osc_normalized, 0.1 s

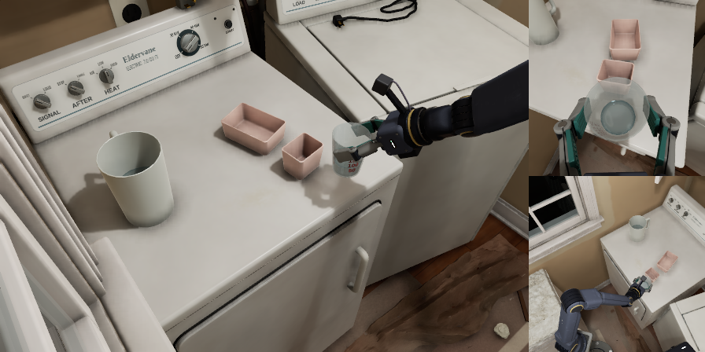R 511 -301 1044, 72 -31 -62, -40 -92 0, 70. Camera 568 303 1618, 12 -65 -75, -99 -15 -3

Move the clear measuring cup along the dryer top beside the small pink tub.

[-0.036, -0.134, 0.009, 0.001, 0.001, -0.059, -0.37]
